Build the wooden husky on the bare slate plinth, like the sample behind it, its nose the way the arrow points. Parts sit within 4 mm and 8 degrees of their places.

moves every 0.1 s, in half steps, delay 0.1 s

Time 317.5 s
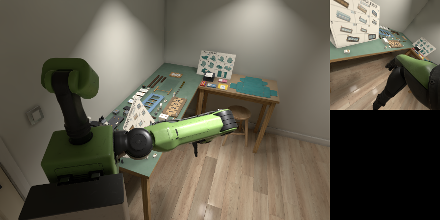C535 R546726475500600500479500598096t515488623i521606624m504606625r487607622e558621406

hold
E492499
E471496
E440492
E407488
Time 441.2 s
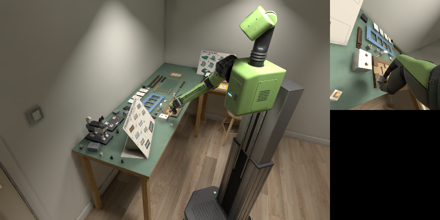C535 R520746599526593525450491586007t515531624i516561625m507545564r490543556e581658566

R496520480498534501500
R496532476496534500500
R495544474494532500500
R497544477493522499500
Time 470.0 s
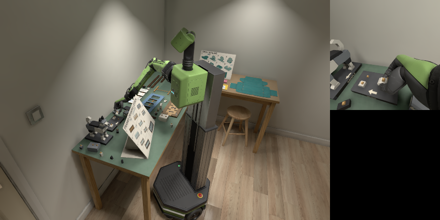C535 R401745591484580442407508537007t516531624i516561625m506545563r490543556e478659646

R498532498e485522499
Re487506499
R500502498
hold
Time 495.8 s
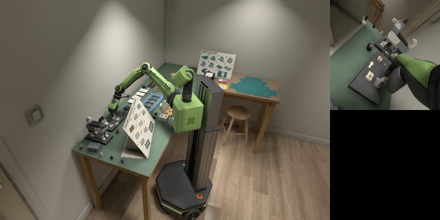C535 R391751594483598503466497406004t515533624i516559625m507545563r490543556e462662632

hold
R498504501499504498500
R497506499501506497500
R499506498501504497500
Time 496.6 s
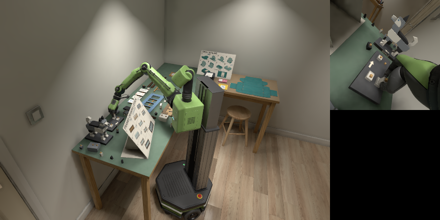C535 R391753594485599505463499407004t515533624i516559625m507545563r490543556e461662631

Rt501508498i501491497
Rt500503499i500497499
Rt500499500i500501500
Rt500498500i500502500
Rt500497500i500503500
Rt500496500i500504500
Rt500494500i499507500m500499505r500498504
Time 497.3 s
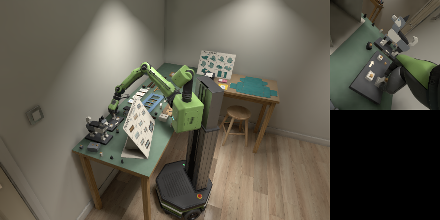C535 R391753594485599505463499407007t515530624i516561625m507545563r490543556e461662631

Rt500496500m500499504r500497506
Rm499500506r500497507
Rm500498505r500499506
R500498500
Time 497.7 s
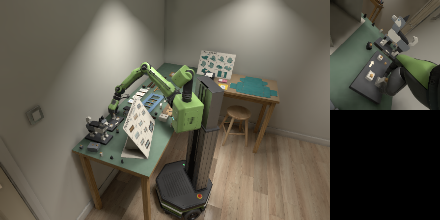C535 R391753594485599505463499407015t515525624i515568625m507544567r490540562e461662631

R500492500m500499504
R500484500497496499500r500500501
R500474500497494499500
R500470500497492497500m500501501
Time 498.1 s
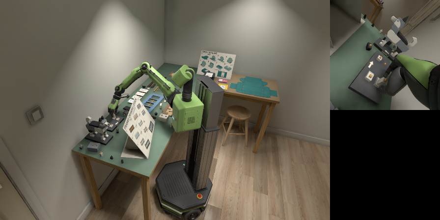C535 R392751594485599503465498407015t515525624i515568626m507542572r490540566e462661631

R500466500495492498500m500501501
R500468500495494498500m500501501
R500480500m500501501
hold
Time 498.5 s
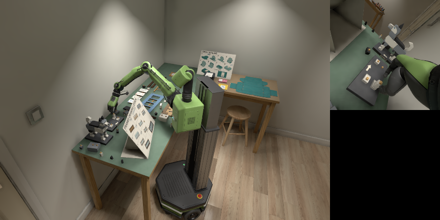C535 R391744594486599500469495405015t515525624i515568626m507543573r490540566e463660631

R502500499
hold
R500496500t500498500i500502500
R500482500499498498500
R500466500497496497500
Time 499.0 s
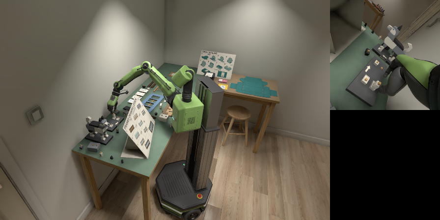C535 R391744594487599500469495405016t515525624i515569626m507544574r490540566e463660631

R500460500497496497500
R501462502497498497500
R500474500
R500490500
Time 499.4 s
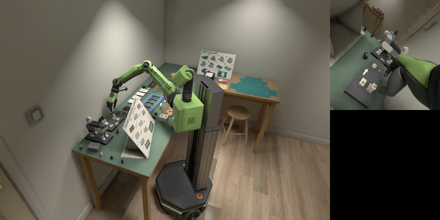C535 R391735594489599496471493404019t515523624i515570626m507544574r490540566e464657630

R500498500500500500500
hold
B500500499
B496500494
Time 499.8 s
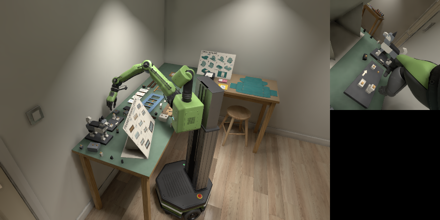C535 R391735594489599496471493404019t515523624i515570626m507544574r490540566e464657630

B488500483
B479500472
R507496506 B470501464
B463501457
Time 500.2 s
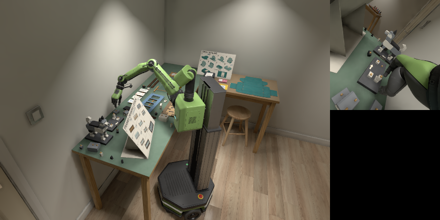C535 R401735608489599497464493407019t515523624i515570626m507544574r490540566e474657637

B457501448
R503500501 B453501440
B450502432
B447502427
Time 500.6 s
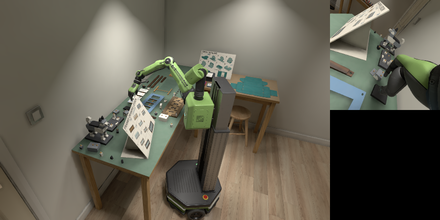C535 R439735642489599499445493417019t515523624i515570626m507544574r490540566e520657656

B447502425
B448502426
B450502427
B454502432
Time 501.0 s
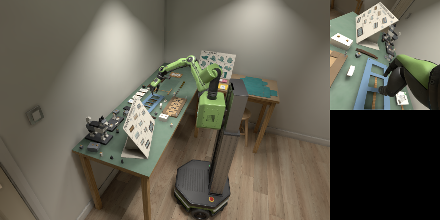C535 R486735668489599502428493431019t515523624i515570626m507544574r490540566e567657664

B460502439
B466501449
B473501461
B481500472
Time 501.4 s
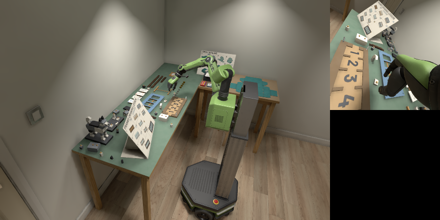C535 R518735679489599504419493441019t515523624i515570626m507544574r490540566e595658664

R497500498 B490500484
R495500497
hold
hold
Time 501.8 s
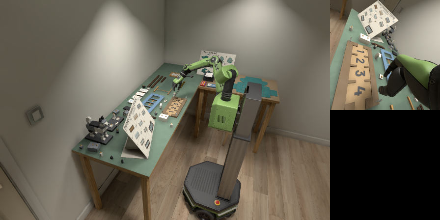C535 R526735680489599504417493444019t515523624i515570626m507544574r490540566e606657662

hold
hold
hold
hold
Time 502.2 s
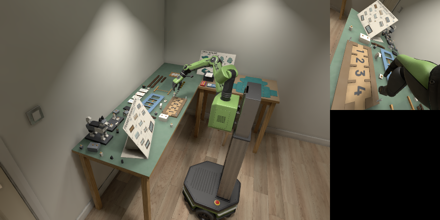C535 R526735681489599504417493445019t515523624i515570626m507544574r490540566e606657662

hold
hold
R497506510500508500500
R495514522499518497500
R494522533499526497500
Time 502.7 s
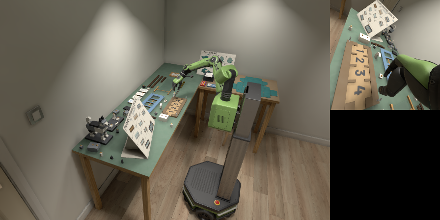C535 R526735681489599504416493446019t515523624i515570626m507544574r490540566e606657663

R493524539499530497500
R493524544498534499500
R494526545500536500500
R496526546500534500500
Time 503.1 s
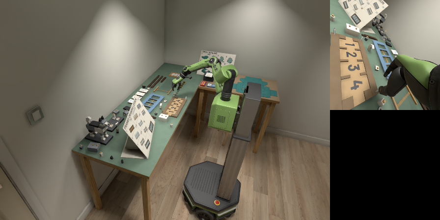C535 R525740689492600505406495466019t515523624i515570626m507544574r490540566e604660664

R496526546500534500500
R498524546500534500500
R499522545499532502500
R499516536501526503500
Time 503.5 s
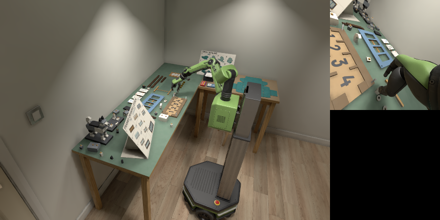C535 R525746700494600506400494493019t515523624i515570626m507544574r490540566e602664665

R500512525502518501500
hold
hold
hold
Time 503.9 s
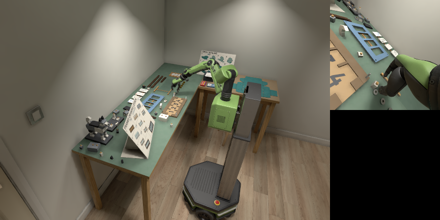C535 R525748705494600507400494504019t515523624i515570626m507544574r490540566e602665665

hold
R494520499501506494500
R488540496501510489500
R489542494505508491500
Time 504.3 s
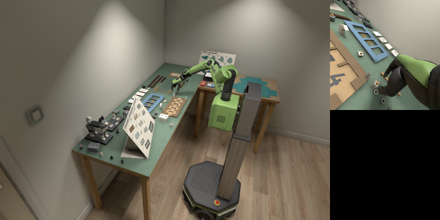C535 R524751705497600508400496507019t515523624i515570626m507544574r490540566e598665665

R495532497507504495500
R501528498510502498500
R501528498512502499500
R499522497
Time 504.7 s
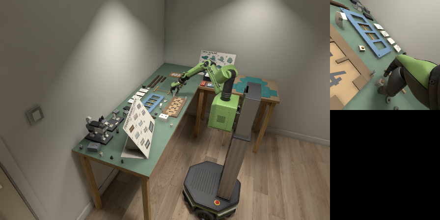C535 R523757704501599512400499510019t515523624i515570626m507544574r490540566e595666665

R499514497505500498500
hold
hold
hold
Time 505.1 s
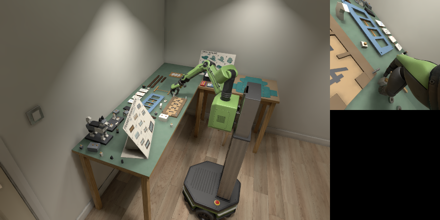C535 R523761704501599517400500510019t515523624i515570626m507544574r490540566e594667665

Rt500505500i500494500
hold
Ri500494500
Rt500504500i500494500
Rt500504500i500494500
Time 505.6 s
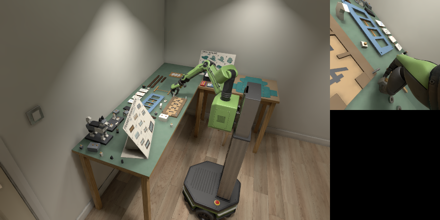C535 R523761704501599517400500510011t515528624i515564626m507544574r490540566e594667665

Ri501494500
Rt500504500i501494500
Rt500501500i500497499
Rt501505499i501494498m500500499r500500499
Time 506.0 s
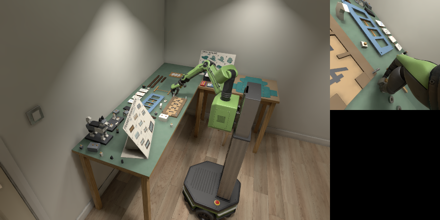C535 R523761704501599517400500510006t515530624i516559626m507544574r490540566e594667665

Rt501510497i501491496m500500497r500500497
Rt501512496i502489496
Rm500500497r500500497
R500498500t501512497i502488497m500500497r500500497
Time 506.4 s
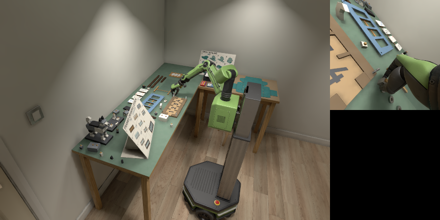C535 R523761704501599517400500510004t515532624i516558625m507544571r490540563e594667665

R500496500m500500497
R500490500499498502500i502488496m500500497r500500497
R500482500499496502500
R500462500495490504500m500500497r500501497
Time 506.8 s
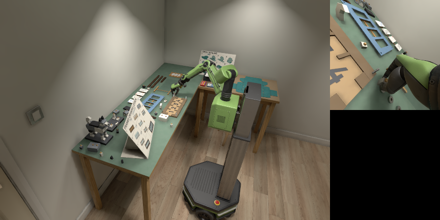C535 R523760704501599517400499509004t515532624i516558626m507544568r490540560e594667665

R502434501493482505500
R502434501493482505500
R503464499m500500497r500501499
hold
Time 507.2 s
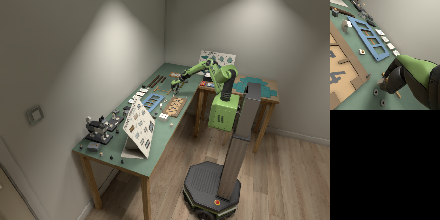C535 R523749704496599512400496499004t515532624i516557626m507544566r490541557e599664665

hold
Rt502511497m500501499r500501499
R500494500
R500480500500500500500e500482500
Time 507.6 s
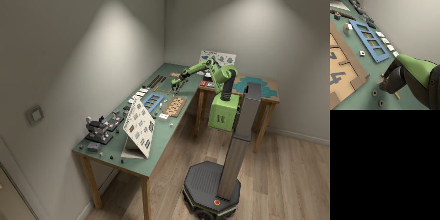C535 R523748704495599512400496498004t515531624i516557626m507544563r490542557e600664665

R500464500e502468501
R501454498e503458499
R501450498e502454501
R501456498e500456500
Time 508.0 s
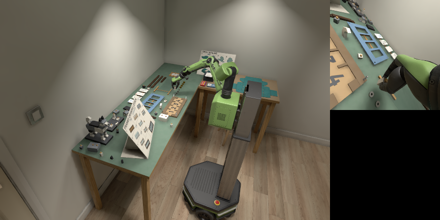C535 R523742704495599512400495498005t515531624i516557626m507545563r490543556e600658665

R500472500e500468500
R500490500e500486500
hold
hold
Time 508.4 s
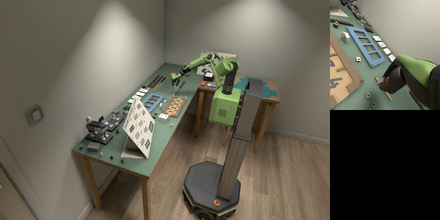C535 R523735704495599512400496498005t515531624i516557626m507545563r490543556e600651665

hold
R502498483498492499500
R506498467496484500500
R512498452494476499500
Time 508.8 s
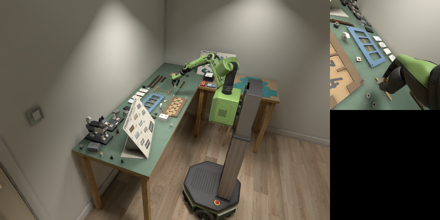C535 R524735703495599511400496496005t515531624i516557626m507545563r490543556e600651665

R514496444492470498500
R515494438491468500500
R515494438492468502500
R516492440492468502500
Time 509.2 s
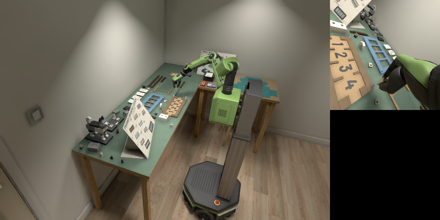C535 R526735692494600505403496477005t515531624i516557626m507545563r490543556e604650665

R516490440492468502500
R516488440491468504500
R517486443493468505500t502512496i501489496
R514488457495476504500
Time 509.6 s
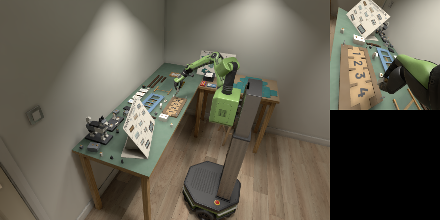C535 R529733679491600498411491455005t515531624i516557626m507545563r490543556e608650665

R511492472496484503500
R506496485497492501500
hold
hold
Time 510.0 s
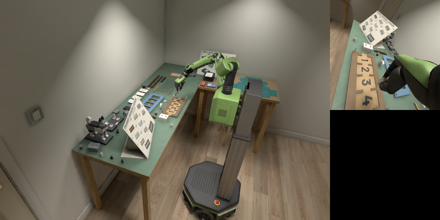C535 R531731672490599494418488444004t516532624i516558626m507545563r490543556e610650665

hold
B502500503
B508500512
B517500525
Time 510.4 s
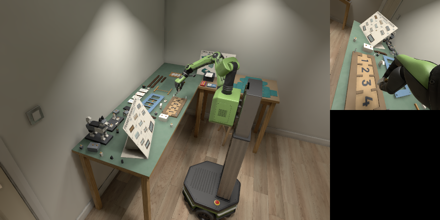C535 R531731672490599493419488443004t516532624i516558626m507545563r490543556e610650665

B526501538
B534502551
R495500497 B541502561
B546503567
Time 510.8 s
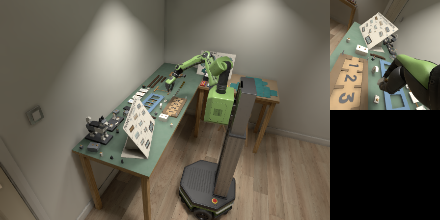C535 R504731664490599492426488434004t516532624i516558626m507545563r490543556e588650667

B550503573
B553504577
B555504579
B554504579
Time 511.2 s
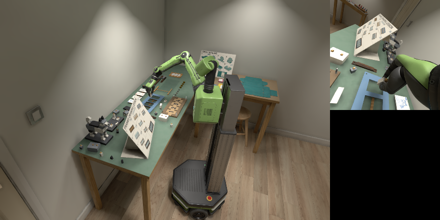C535 R454731640493599490444488418004t516532624i516558626m507545563r490543556e530649662

R500500497 B552504575
B548504569
B544503562
B537503551
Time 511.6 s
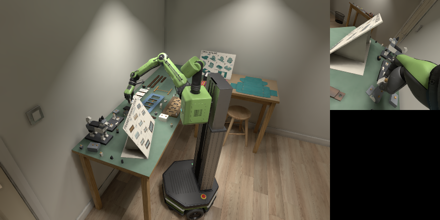C535 R420731612495599489461488409004t516532624i516558626m507545563r490543556e495649651

B529502541
R504498503 B521501529
B512501516
R504498505
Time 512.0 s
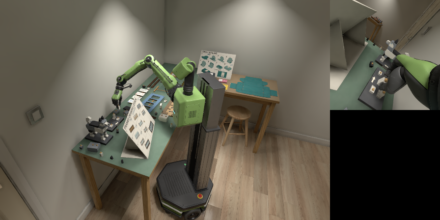C535 R402731593496599489471488405004t516532624i516558626m507545563r490543556e470649638

hold
hold
hold
Rt500511497
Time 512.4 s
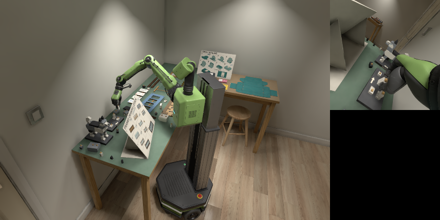C535 R402731593496599488472488405004t516532624i516558626m507545563r490543556e468650637

hold
hold
hold
R500506500e500506500
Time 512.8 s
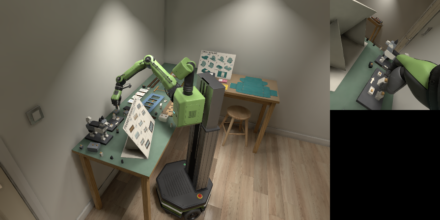C535 R402731593496599488472488405004t515532624i516558626m507545563r490543556e468650637

R500516500e500516500
R500520500e500522500
R500514500e500516500
hold
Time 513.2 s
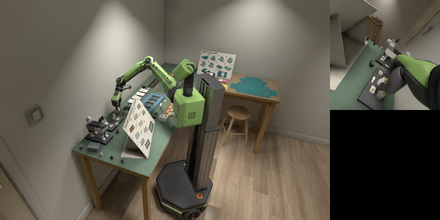C535 R402734593496599488472488405004t515532624i516558626m507545563r490543556e468652637

hold
hold
hold
R498510494503502503500
R494518492505504507500
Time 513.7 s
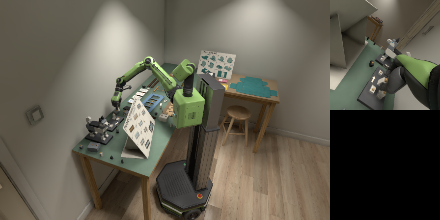C535 R402735593496599488472488405004t515532624i516558626m507545563r490543556e468653637

R494524492505504507500
R495522493505504507500
R498514494504504505500
hold
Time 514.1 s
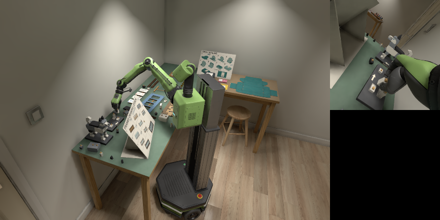C535 R401739592492599492470490405004t515532624i516558626m507545563r490543556e467654636

R502500499t502512497
hold
hold
hold
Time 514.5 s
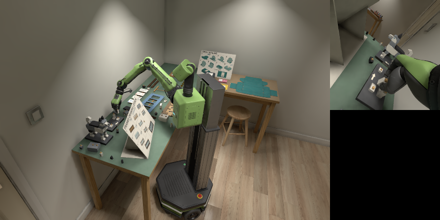C535 R401740591491599493469491405004t515532624i516558626m507545563r490543556e467653636

R498502496506496504500
R495508493509492507500
R497518493509496507500
R500528496506504504500
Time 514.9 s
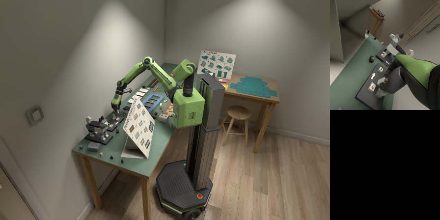C535 R400740591488599496472493404004t515532624i516558626m507545563r490543556e466652635

R501536497504510505500
R501538497504512505500
R501524497504508505500
hold
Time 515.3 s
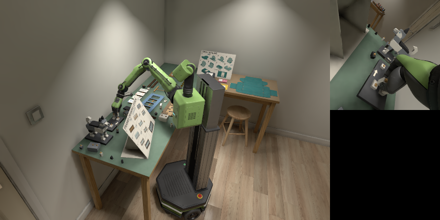C535 R400748590485599502466496406004t515532624i516558626m507545563r490543556e464654635

hold
hold
hold
R501504502502502499500
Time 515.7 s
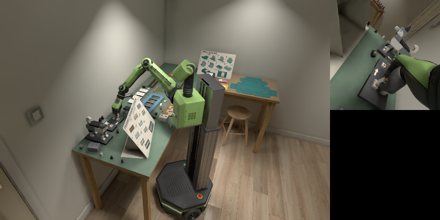C535 R400748590484599502466496406004t515532624i516558626m507545563r490543556e464654635

R503508501
hold
R500506500500502500500
R500504500
